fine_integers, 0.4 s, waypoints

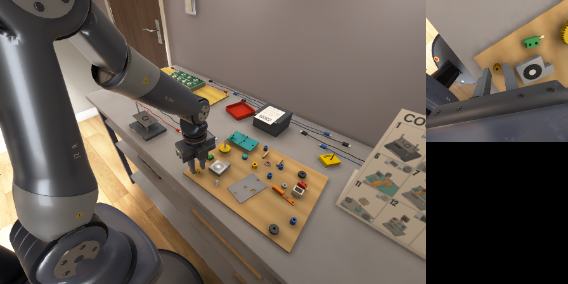R 406 -12 37, -1 0 -100, 94 -34 -1, 26. Base. Camera 99 -297 522, 60 44 -67, 59 -81 0
40639,-1182,3651,-25656,-18098,110,2552,0,0,0

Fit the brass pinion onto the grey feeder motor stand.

40604,-1185,2657,-25636,-18081,1,2552,5,-7,0
